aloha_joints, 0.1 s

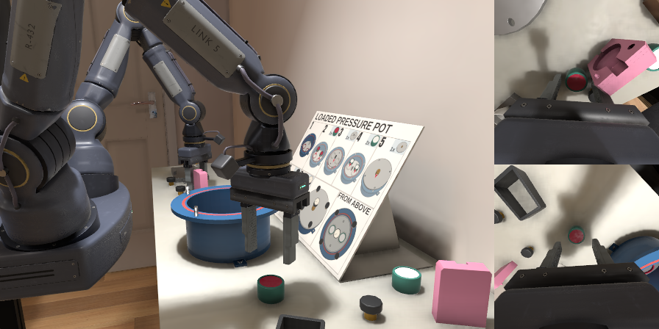R joints 16 23 -1 106 -26 48 -40, 420 -342 82, 0 0 -100, -65 76 0, 60. L joints 10 25 -3 125 -37 31 -21, 354 275 26, 0 0 -100, -64 -76 0, 59. Torso joints 465. Base. Camera 288 -844 327, 19 96 -21, 98 -20 -3
[0.167, 0.428, -0.060, 2.180, -0.641, 0.543, -0.367, 0.54, 0.286, 0.404, -0.009, 1.850, -0.451, 0.837, -0.700, 0.54, 0.465, 0.000, 0.000, 0.000]

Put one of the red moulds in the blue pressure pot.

[0.166, 0.432, -0.060, 2.176, -0.640, 0.545, -0.367, 0.30, 0.286, 0.404, -0.009, 1.849, -0.451, 0.837, -0.700, 0.54, 0.465, 0.000, 0.000, 0.000]
